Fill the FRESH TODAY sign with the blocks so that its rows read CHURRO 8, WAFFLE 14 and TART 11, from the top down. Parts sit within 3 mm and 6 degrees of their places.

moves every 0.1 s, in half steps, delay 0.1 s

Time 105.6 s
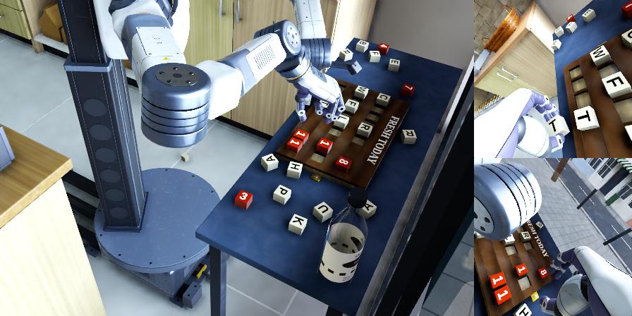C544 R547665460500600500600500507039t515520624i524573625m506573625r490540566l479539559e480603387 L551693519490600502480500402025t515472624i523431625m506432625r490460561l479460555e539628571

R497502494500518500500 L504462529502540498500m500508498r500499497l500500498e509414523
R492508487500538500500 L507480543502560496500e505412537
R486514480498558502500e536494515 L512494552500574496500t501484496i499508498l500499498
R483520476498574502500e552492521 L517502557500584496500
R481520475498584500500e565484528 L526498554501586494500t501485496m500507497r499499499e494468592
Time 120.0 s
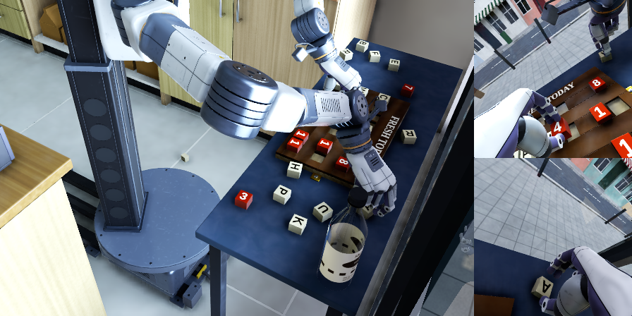C544 R576695424500600501564501424039t515520624i524573625m506573625r490541566l479539560e502608397 L567685489503599489413508549021t515473624i523439625m506434625r490459561l479460555e541611585

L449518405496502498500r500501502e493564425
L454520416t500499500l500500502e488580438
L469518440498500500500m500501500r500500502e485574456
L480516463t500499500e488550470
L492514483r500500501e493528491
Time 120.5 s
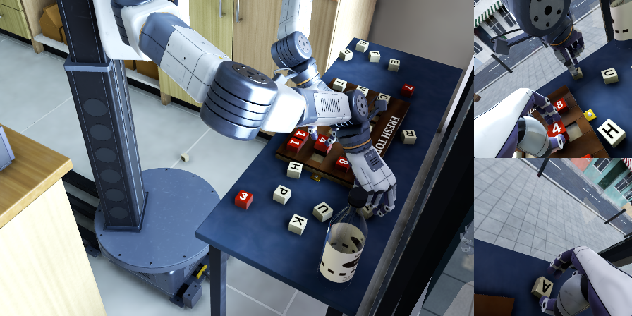C544 R576695425500600500564500424039t515520624i524573625m506573625r490541566l479539560e502608397 L555688466504599487414510550023t515474625i523438625m506435624r490459563l478460557e539625567

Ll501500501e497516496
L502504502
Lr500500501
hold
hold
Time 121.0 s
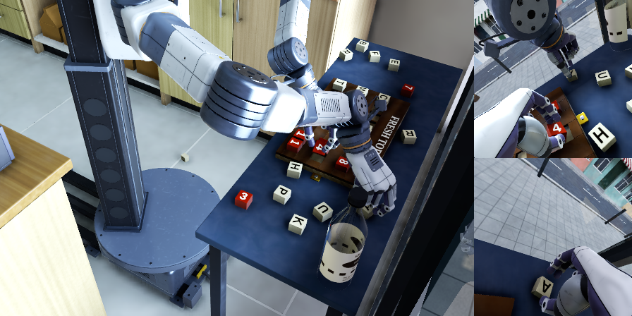C544 R576695425500600500564501424039t515520624i524573625m506573625r490541566l479539560e502608397 L553689464503599486414510550022t515473625i523438625m506434625r490459564l479460558e538629565

Lt500502500i501496501m500498500l500500501
L504500502502500500500t500506500i501490501m500493500r500500501e498512504
L504496502508500501500t500508500i500488500m500491500e496512498
L504492502514502504500m500493500e496508485
L502488500519502506500e496500481
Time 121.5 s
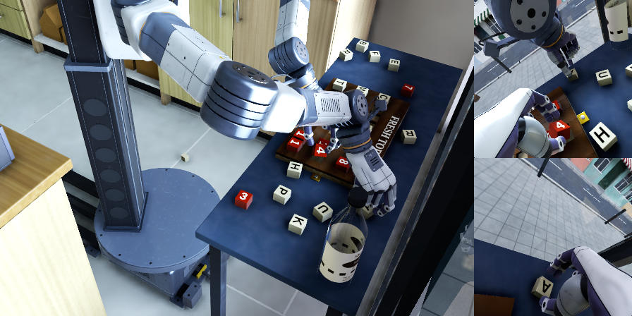C544 R576695425500600500564501424039t515520624i524573625m506573625r490541566l479539560e502608397 L554689464503599488414509550035t515478625i524429626m506428625r490459566l479461559e538631565

L500488498519502506500i500499500m500499500e495504479
L500492498e496504483
Le499502496
hold
hold
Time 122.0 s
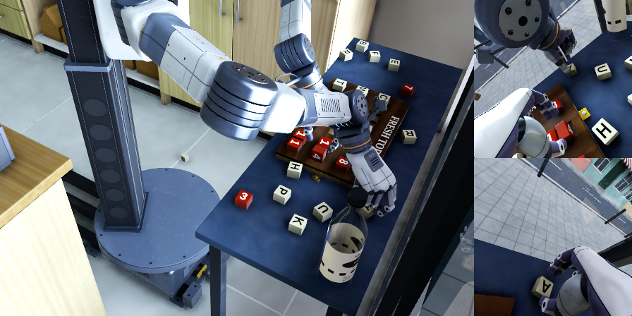C544 R576695424500600500564501424039t515520624i524573625m506573625r490541566l479539560e502608397 L554687465499600500414500551042t515482625i524425625m506425625r490459566l479461559e537631561

L503502506e500508504
L508502513502498498500e498516514
L513506522e496530520
L515510528
L516514530
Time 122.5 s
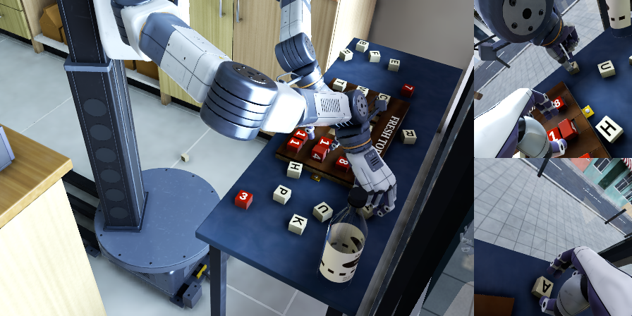C544 R576695424500600500564501424039t515520624i524573625m506573625r490541566l479539560e502608397 L555688467500600500414500551042t515482625i524425625m506425625r490459566l479461559e536634563

L515518526
L512520518
L507520511
L503520504
L500518502e494522503
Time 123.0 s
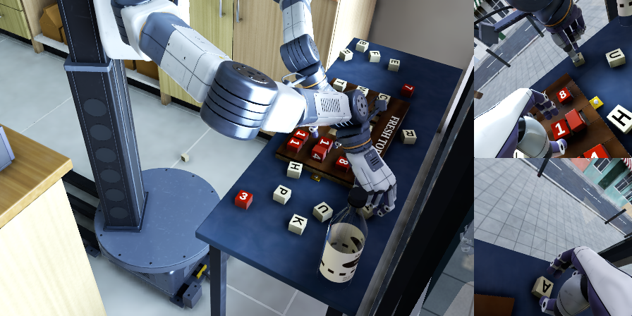C544 R576695425500600500564501424039t515520624i524573625m506573625r490541566l479539560e502608397 L559692472500600500414500551042t515482625i524425625m506425625r490459566l479461559e536637569

L500514500e490528501
L500510500e490526501
L500508500
L500508500
hold
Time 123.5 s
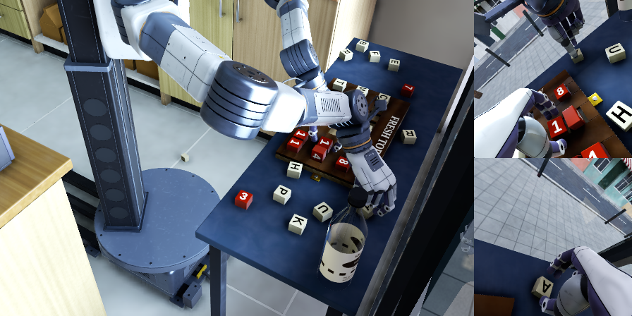C544 R576695425500600500564501424039t515520624i524573625m506573625r490541566l479539560e502608397 L559695473500600501414500551042t515482625i524425625m506425625r490459566l479460559e534643569

hold
hold
Lt500494500i500504500m500505500
hold
Lt500494500i500504500m500505500
Lt500495500i500504500m500505500
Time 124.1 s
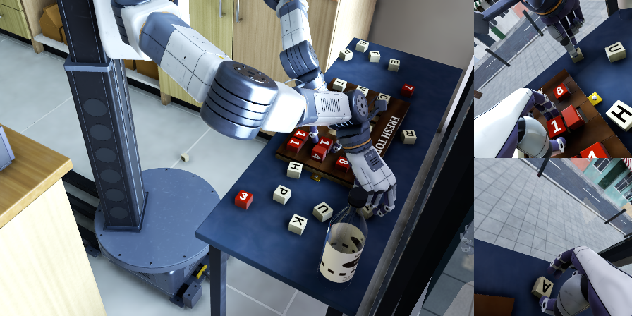C544 R576695425500600500564501424039t515520624i524573625m506573625r490541566l479539560e502608397 L559696473500600501414500551034t515477625i524428625m506428625r490459566l479460559e534643569

Lt500496500i500504500m500505500
Lt500500499i500504500m500501500
Lt500492498i500502500m500503499
Lt501485496i499504499m500506498r500500497l500500497
Lt502480495i499507498m500508497
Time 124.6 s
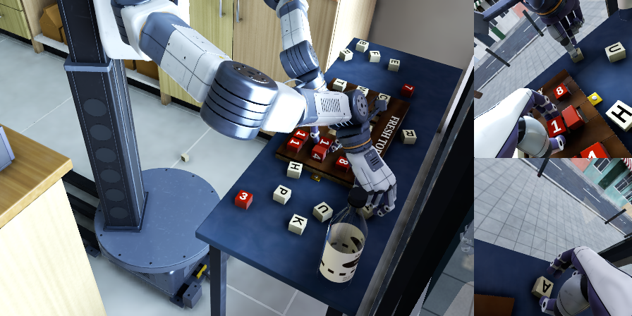C544 R576695425500600500564501424039t515520624i524573625m506573625r490541566l479539560e502608397 L559696473500600501414500551028t515475624i524432625m506432626r490459566l479461559e534643569

Lt502482495r500500497
Li499508497m499510496r500500497l501499498
L500494500t501484496i499508498m499509497l501499498
L500490500498500500500r500500497l501499498
L500486502490502501500r500500497l500500498
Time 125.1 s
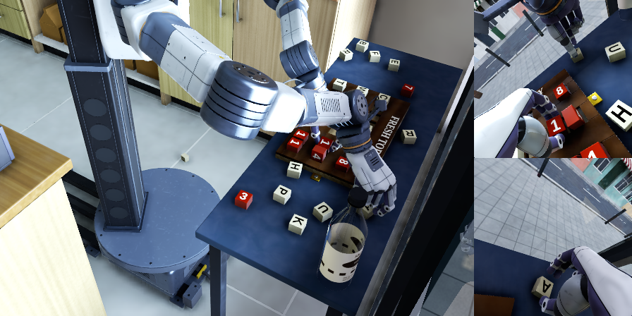C544 R576695425500600500564501424039t515520624i524573625m506573625r490541566l479539560e502608397 L559696473500600501414500551025t515473624i523432625m506432625r490459561l479460555e534643569

L500488504480502499500
L501490506474502499500t501485496i499507498m500508497r500499497l500500498
L501494506476502499500t501486496l500499498
L500496504484500500500i500506499m500507498
L500498500r499499499l500499499
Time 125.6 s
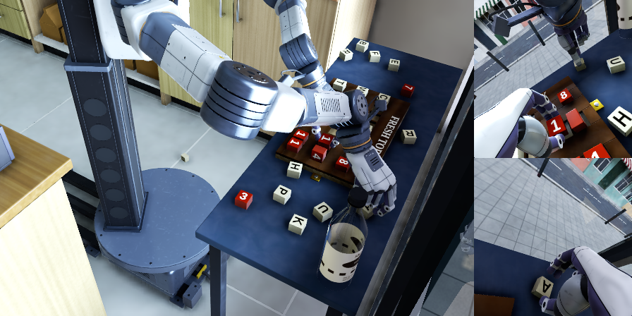C544 R576695425500600500564501424039t515520624i524573625m506573625r490541566l479539560e502608397 L559693473501599485414508551026t515473624i523432625m506432625r490459557l479459552e534646577

hold
Lr500498499
Lt501487497
L500502502498500498500t501488497
L498506504497500494500
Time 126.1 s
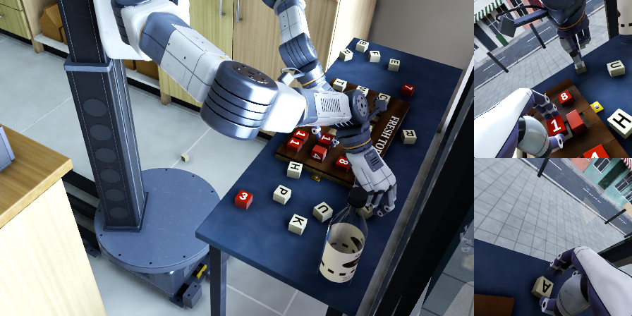C544 R576695425500600500564501424039t515520624i524573625m506573625r490541566l479539560e502608397 L559693473501598482414510551026t515473624i524432625m507432626r490457556l478458551e533647578

L498510504497500492500i499505498
L498512502t501489497
L498512500
L496510498t501487497i499506499
L492504497498500502500t501484496i499507499m499508497
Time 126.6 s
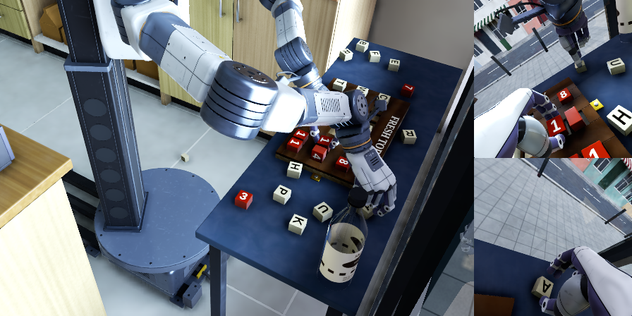C544 R576695425500600500564501424039t515520624i524573625m506573625r490541566l479539560e502608397 L559695473505598481415514550026t515473624i524432625m507432625r490457556l478458551e532649579

L496504500497500510500t501483496m499509497
L504506502496500518500t501484496i499508498e503496506
L508510503496500520500t501486496m500509497
L508510503496500516500t501487497i499507498m500508497
L506508503497500510500t501488497
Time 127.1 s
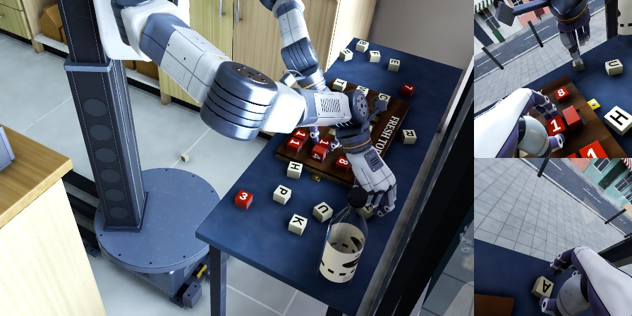C544 R576695424500600500564501424039t515520624i524573625m506573625r490541566l479539560e502608397 L558696473494597478414507550026t515473624i523432625m506432626r490457556l478458551e532649580

Li500506499
Lm500507498
hold
Lt500487497
R500502500 Lt500488497i499505499m499506498
R500506500498502500500
R500510500
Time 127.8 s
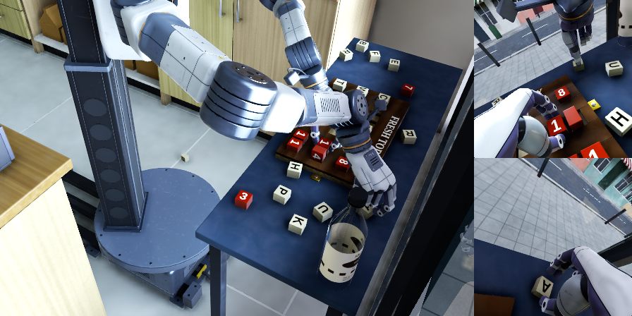C544 R576695425500600500564500424039t515520624i524573625m506573625r490541566l479539560e502608397 L559697473492597476414505550026t516473624i524432625m507433625r490457556l478458551e532649580

R502514500 Lt500489497
R502514500
R502512500
R500512500 Lt500487497
R500512500 Lt500486496i499506498m500507498
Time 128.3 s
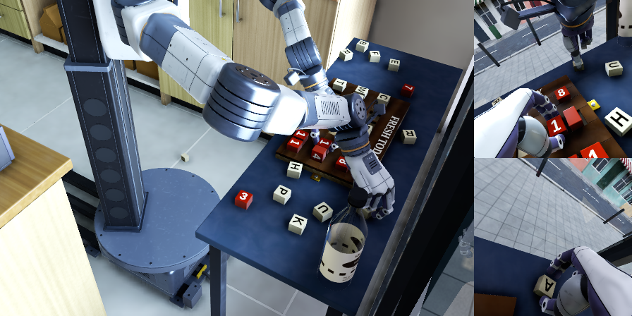C544 R576697425500600500564500423039t515520624i524573625m506573625r490541566l479539560e503609398 L559697473492597476414505550026t515473624i524432625m506433625r490457556l478458551e532649580

R500512500 Lt500485496
R502510500
Lt500484496i499507499
Lm499508497
Lt500483495
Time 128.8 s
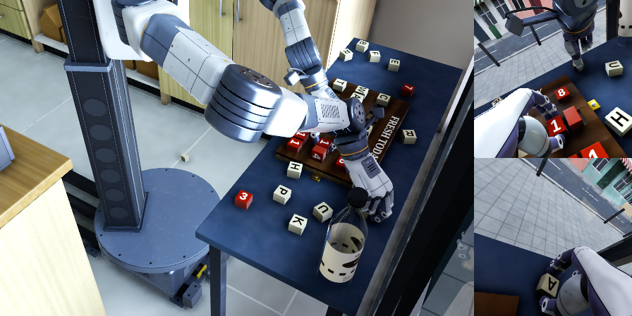C544 R576700425500600500564500423039t515520624i524573625m506573625r490541566l479539560e504610398 L559697473492597476414505550026t515473624i523432625m507433625r490457556l478458551e532649580

Lt500484496
L500500500500500500500t501485496m500508498
hold
hold
hold
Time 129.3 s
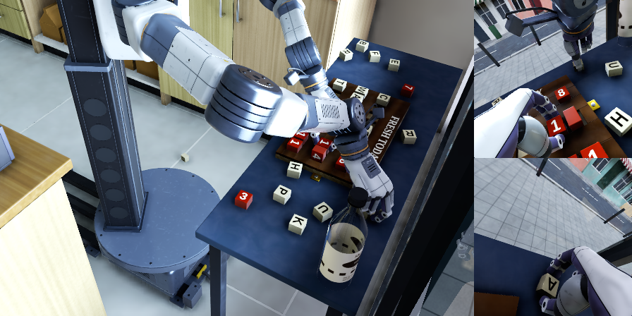C544 R576700425500600500564500423039t515520624i524573625m506573625r490541566l479539560e504610398 L559696473492597476414505550026t515473624i523432625m507433625r490457556l478458551e532649580

hold
Rt500505500i500495500m500495500 Lt500492498i500504499m500504498
Lt500499500i500501500m500501500
Ri500495500m500495500 Lt500502500i500498500m500498500
Rt500504500i500496500m500496500 Lt500504500i500496500m500496500
Rt500501500 Lt500505500i500494500m500494500r500501502l500501501
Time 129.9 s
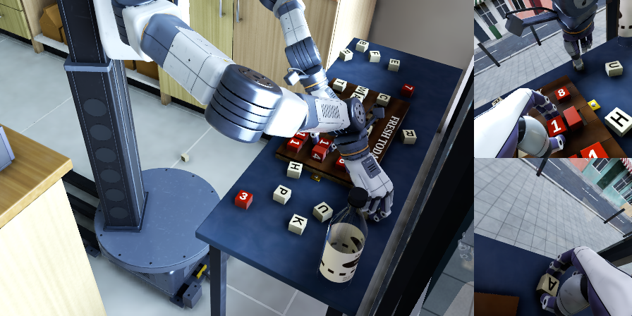C544 R576700425500600500564500423030t515524624i524569625m506569625r490541566l479539560e504610398 L559696473492597476414505550028t515475624i523432626m507432625r490457556l478458551e532649580

Rt500506499i499497499m500497499l500500499 Lt500505500i500496500r500502504l501502503
Rt501513496i499494498m500494497r500500497l500500497 Lt500505500r500504505l501502506
Rt502519495i499492498m500492497 Lr500502506l500500504
R500494500r500500497l501500497 L500498500m499500500l500500502
R500480500t501519495i499490498m499491497r500500497l501501498 L502488502r500499503l500500502
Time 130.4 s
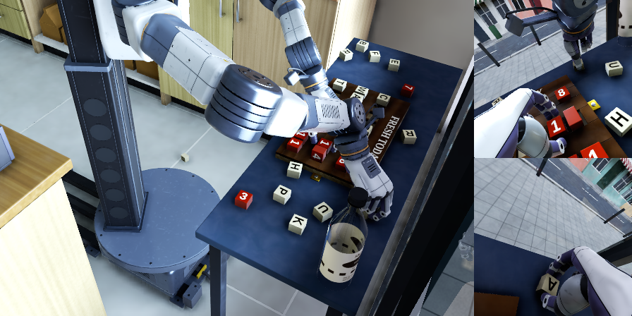C544 R576700425500600500564500423026t515526624i524567625m506567625r490541563l479539557e504610398 L559696473492597476414505550039t515480624i523426626m507426625r490460561l479460556e532649580

R500460502t501518495l501501498 L502474502r500500502
R500444504500502500500t501517496i499491498r500500497l500500498 L503456504502500500500t500499500r500500502l500500502
R500440516500512500500t501515496m500492497l500500498 L508448513502498500500t500498500
R499448536500526500500i499493498r500501497l500500498 L520454531
R498466560502544502500t501513497m500493498l500501498 L534472551502496498500l500501501
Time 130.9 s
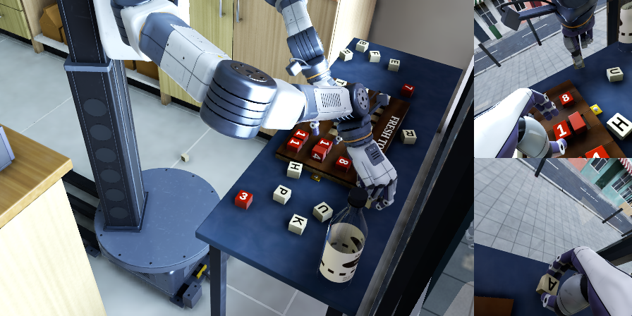C544 R576690426500600500561500421026t515526624i524567626m506567625r490541559l479540554e502607397 L559689474492597477414504550040t515481624i523426626m506426625r490460565l478460559e534646581

R499482585501564504500t501512497i499494498m500494498r500501498l500501498 L551486573504496499500e505474555
R497496602501578506500r500501498 L560498586506496499500
R496500610501584504500l500501499 L565500595506494499500l501500500
R496502612501586504500r499501499e583518609 L563502595506494499500
R494502612503586504500e571508610 L563498595506494497500e493480560
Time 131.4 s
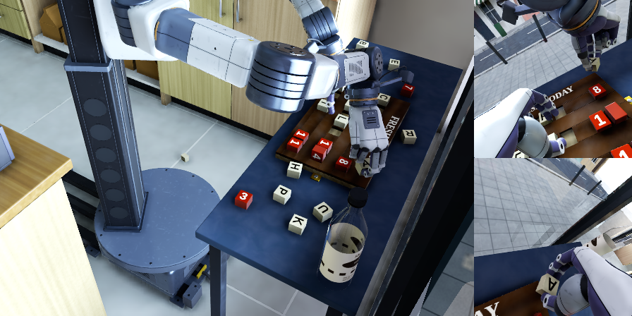C544 R576685446498600502512502401026t515526624i524567625m507567625r490542556l478541551e521607414 L572685492494598481412503547039t515480624i523426626m506426625r490460565l478461560e535641595

R496500614503586504500e560496612 L563498595508494497500e491476557
R496498612504586502500e549496605 L565496595508494499500e490474551
R494502612504586500500e538504598 L562504597506494499500e488484549
R494500608504586500500e526508584 L565500595506494499500e492490533
R494500610506586501500e519516573 L565500595506494497500e489484539
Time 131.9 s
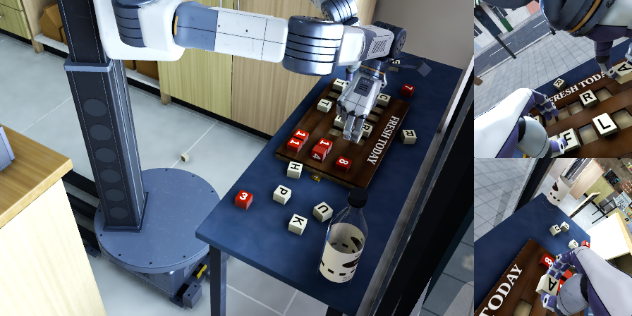C544 R575685474499600506442504419026t515526624i524567625m507567625r489543556l478542551e535608440 L588685515496599486410502543039t515480624i523426626m506426625r490460565l479461559e533636609

R494500612506586499500 L565500595506494499500e490482535
R494502612506586499500 L565500595506494497500e492482529
R494502610504586499500 L563500595506494499500e493486523
R494504610504586497500 L563500595508494499500
R494506612504586497500e501524520 L565502595508494499500
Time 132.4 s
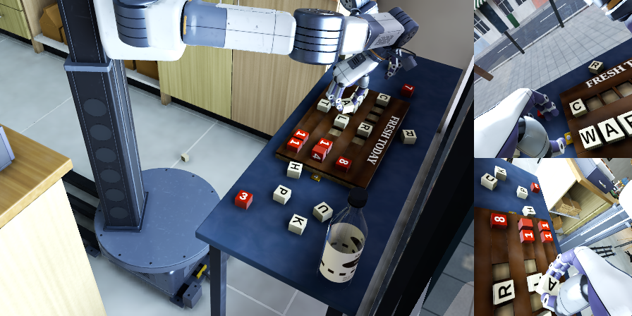C544 R574685502505600508402507480026t515526624i524567625m507567625r489543556l478542551e539613456 L604685539498600492408501538039t515480624i523426626m506426625r490460565l479461559e530632617

R495510606504582497500e499524510 L565510595506494497500
R496512592504572497500 L563520595506494497500
R497514570502556496500 L559532588506494499500
R498510546502536496500 L553534575506494499500
R499508524502520496500 L541536560504496499500
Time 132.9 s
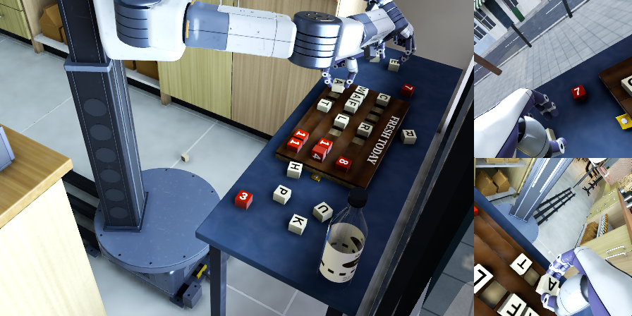C544 R573688527511599504410509543026t515526624i524567625m507567625r489543556l478542551e539618460 L620689563499600497406500533039t515480624i523426626m506426625r490460565l479461559e530632618

L525528539504498499500
L513518522
R500500500500500500500 L505508507
hold
R500500500
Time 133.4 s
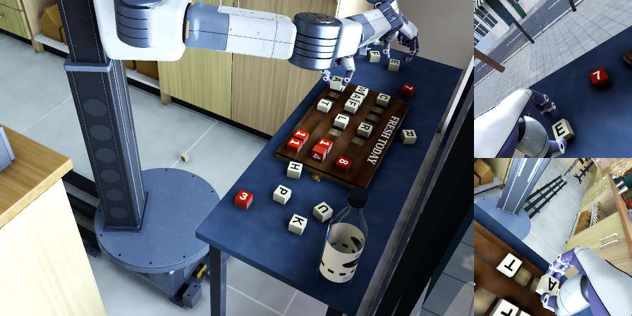C544 R573689530513599504414509551026t515526624i524567625m507567625r489543556l478542551e539618460 L627695572500600500405500532039t515480624i523426626m506426625r490460565l479461559e530634615

hold
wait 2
R500502500 L500500500500498500500
R500506500 L500502500
R500510500t502513497 L500504500
R500512500 L500506500
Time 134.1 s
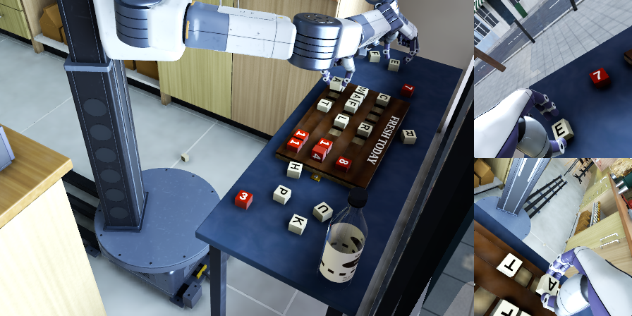C544 R573689530513599504414509551026t515526624i524567625m507567625r489543556l478542551e539619460 L627695572500600500405500531039t515480624i523426626m506426625r490460565l479461559e530634615

R500512500500500498500 L500506500
R498514500 L500506500500498500500
R498512498 L500506500
R500512498 L500506500
R500512500 L500508500
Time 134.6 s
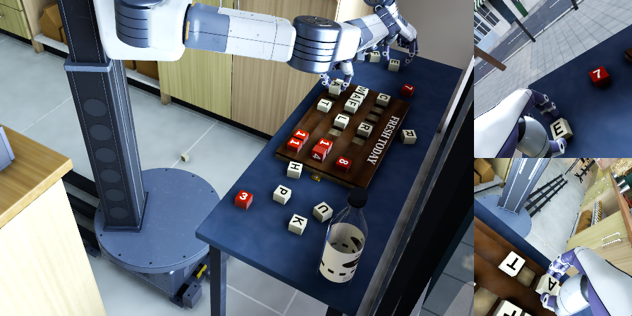C544 R573692530514599504414510551026t516526624i524567625m507567625r489543556l478542551e539620460 L627697572500600500405500530039t515480624i523426626m506426625r490460565l479461559e530635615

R500514500 L500510500
R496512500 L500510500
R494506497 L500508500
R494502499500500504500 L500506500
R502502500496500514500 L500506500
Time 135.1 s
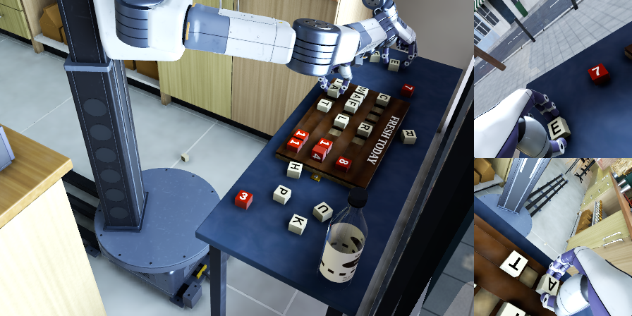C544 R572695530514599504414510551026t515526624i524567625m507567625r489543556l478542551e539622460 L627699572500600500405500530039t515480624i523426626m506426625r490460565l479461559e530636614

R506508501494500519500 L500506500
R508510503494500517500
R506510501496500514500 L500504500
R504506500
L500500498
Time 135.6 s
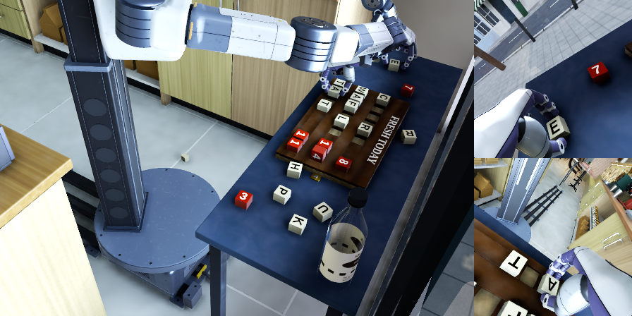C544 R573697530500600500414500551026t515526624i524567625m507567625r489543556l478542551e539625469 L627700572500600500405500530039t515480624i523426626m506426625r490460565l479461559e530636614

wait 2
Rt501513497
Rt500506499i500497500m500497499
Rt500499500i500501500m500501500
Rt500498500i500502500m500502500
Rt500496500i500504500m500504500
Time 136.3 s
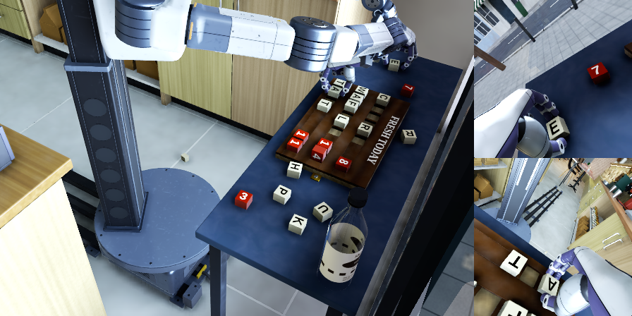C544 R573697530500600500414500551029t515525624i524568625m507568625r489543556l478542551e539626470 L627700572500600500405500530039t515480624i523426626m506426625r490460565l479461559e530636614

Rt500494500i500507500m500507500r500499502l500499502
Rr500499504
Ri500503500m500503500r501497505l501498505
Rt500499500r500499506l501499504
R500492500l500500503
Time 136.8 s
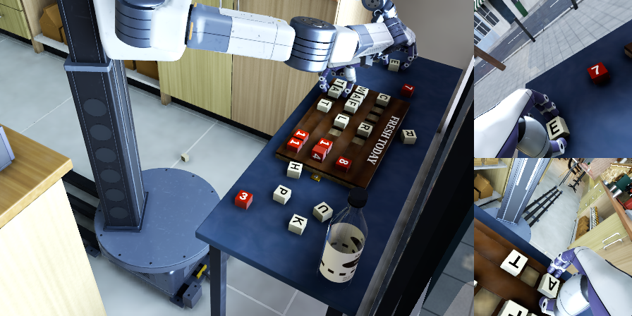C544 R573697530500600500414500551041t515519624i524575625m507575625r490540561l478540555e539626470 L627700572500600500405500530039t515480624i523426626m506426625r490460565l479461559e530636614

R500478500r500501503l500500502
R498460498r500500502l500500502
R499446496r500500502
R494444481504500497500
R489456462511500493500
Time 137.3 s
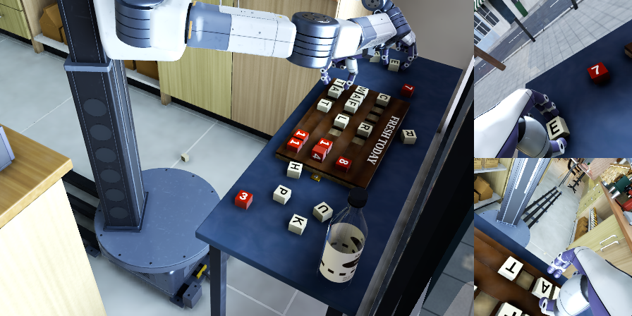C544 R573688529501600500414500551042t515519624i524575625m507575625r490540565l478540558e539622467 L627700572500600500405500530039t515480624i523426626m506426625r490460565l479461559e530636614

R482472435517500490500l501499501
R475488414524500489500
R471498398528500485500
R467502393530500484500
R467502391530500484500
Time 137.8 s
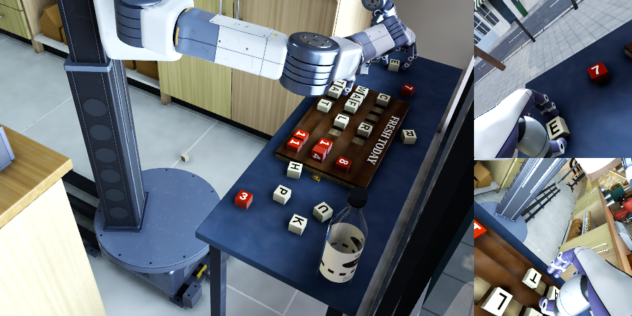C544 R568684511512598518414501551042t515519624i524575625m507575625r490540566l479539559e535618439 L627700572500600500405500530039t515480624i523426626m506426625r490460565l479461559e530637614

R467502393530500486500
R469504393530500486500
R469504393530500484500e408512398
R469508393530500484500
R467512393528498483500
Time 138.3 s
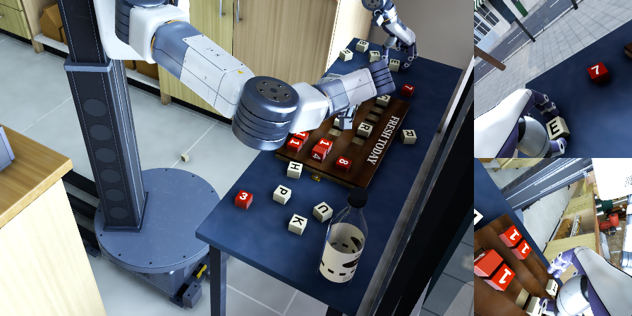C544 R560684485526587543414500551042t515519624i524575625m507575625r490540566l479539559e513622407 L627700572500600500405500530039t515480624i523426626m506426625r490460565l479461559e530636614

R470516401526498485500
R475520412524500487500
R482518435517500490500
R489514458511500493500
R496506483
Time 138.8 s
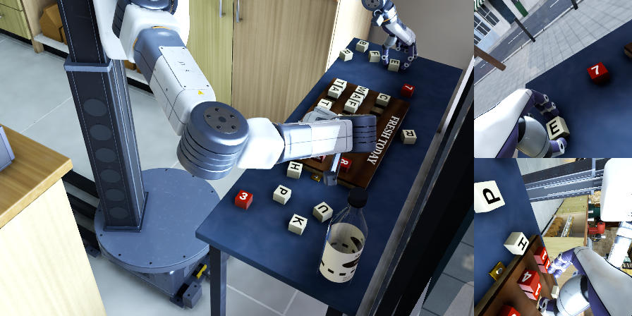C544 R553687465535573559414500551042t515519624i524575625m507575625r490540566l479539559e492625392 L627700572500600500405500530039t515480624i523426626m506426625r490460565l479461559e530636614

R499504494502500500500
hold
hold
hold
R500504500
R500508500
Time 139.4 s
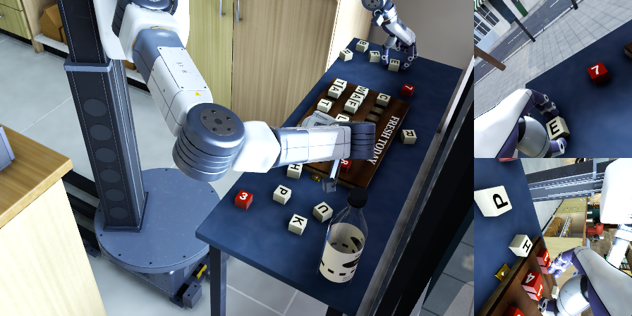C544 R553688463535572560414500551042t515519624i524575625m507575625r490540566l479539559e491625392 L627700572500600500405500530039t515480624i523426626m506426625r490460565l479461559e530636614

R500512500
R500512500
R500512502
R500512502
R500514500
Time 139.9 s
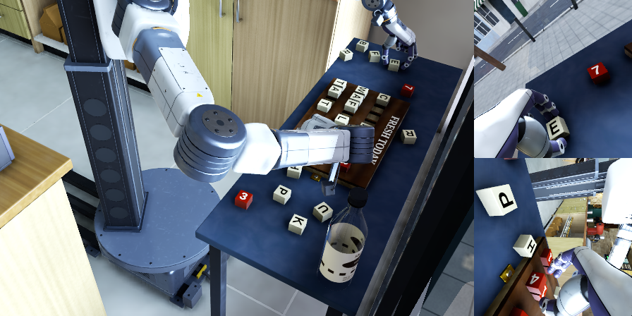C544 R553690464535572560414500551042t515519624i524575625m507575625r490540566l479539559e491626392 L627700572500600500405500530039t515480624i523426626m506426625r490460565l479461559e530636614

R500514500
R500512500
R500512500
R500512500
R500512500
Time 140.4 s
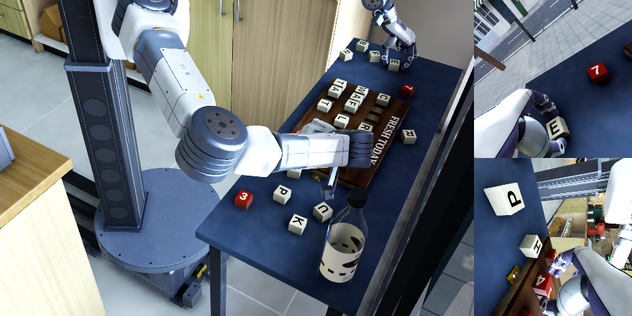C544 R553694464535572560414500551042t515519624i524575625m507575625r490540566l479539559e492627393 L627700572500600500405500530039t515480624i523426626m506426625r490460565l479461559e530636614

R500512500
R500510500
R500506500
hold
R500502500
hold
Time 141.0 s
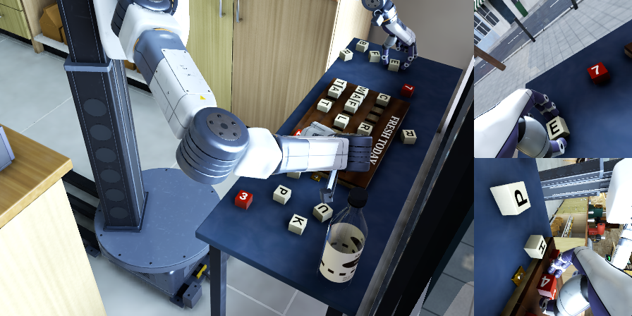C544 R553696464535572560414500551042t515519624i524575625m507575625r490540566l479539559e492628393 L627700572500600500405500530039t515480624i523426626m506426625r490460565l479461559e530636614

hold
Rt500505500i500495500m500495500
hold
Rt500505500i500495500m500495500
Rt500504500i500495500m500495500
Rt500504500i500495500m500495500
Rt500504500i501495500
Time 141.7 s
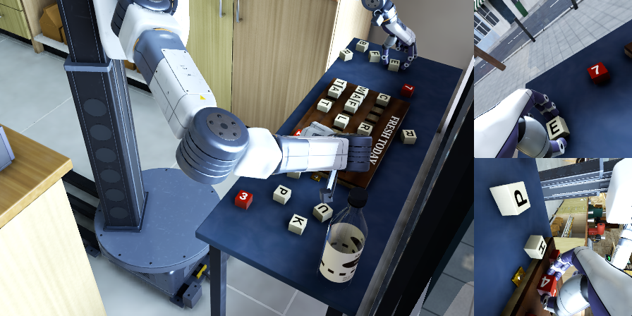C544 R553696464535572560414500551030t515524624i523569626m507568626r490540566l479539559e492628393 L627700572500600500405500530039t515480624i523426626m506426625r490460565l479461559e530636614

Rt500505499i500498499m499497499
Rt501513496i500494498m499494497r500500497l500500498
Rt501518495i499492498m499491496l501500497
Rt501512497i500495499m500494498r500500497
R500496500t501514496i499493498m500493497r500500497l501501497
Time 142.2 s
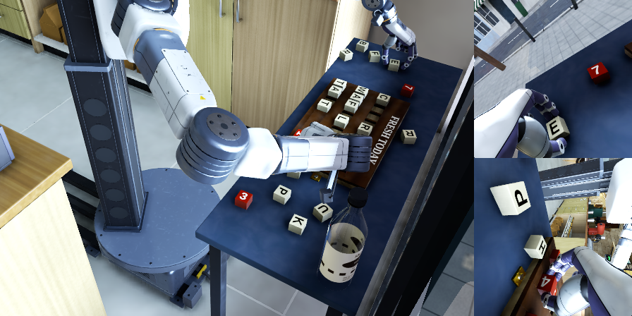C544 R553696464535572560414500551026t515526624i523567625m506567625r490540563l479539557e492628393 L627700572500600500405500530039t515480624i523426626m506426625r490460565l479461559e530636614

R500486500t501516496m500492497
R500472500t501514496r500500497l500500498
R498460500498500502500t501512497i500495499m500494498r500501497l500500498
R492456497491500505500l500500498
R483460494480500512500r500501497l500501498
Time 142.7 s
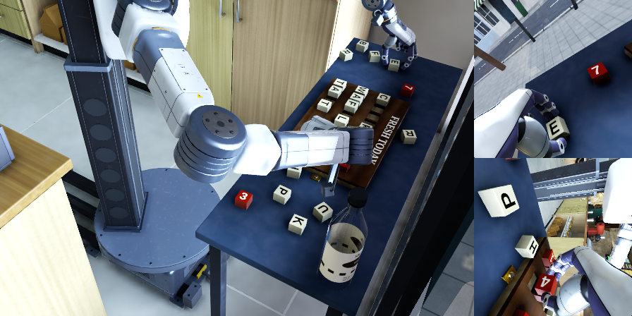C544 R553690464535573559414500551026t515526624i523567625m506567625r490541559l479540554e491626392 L627700572500600500405500530039t515480624i523426626m506426625r490460565l479461559e530636614

R471470488465500520500t500512497l500501498e504464497
R458482485452498528500
R450492482443498533500r500501499l500501499
R446496481437500536500t501513497i499494499
R444498481435500536500t501515496i499493498m499492497r499501499
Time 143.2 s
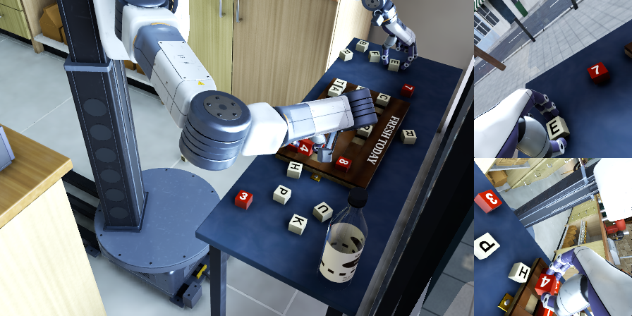C544 R543686459516594529414500550026t515526624i524567625m507567625r490542556l478541551e493619392 L627700572500600500405500530039t515480624i523426626m506426625r490460565l479461559e530637614

R444502481435500538500t501517495i499492498m499491497r499501499
R444510481435500538500t501515496i499493498m500492497
R444518481433500538500t501513497i499494499m500493498
R448528481437500534500t501512497i499495499m500494498
R452534484446500531500t501513497e553512545
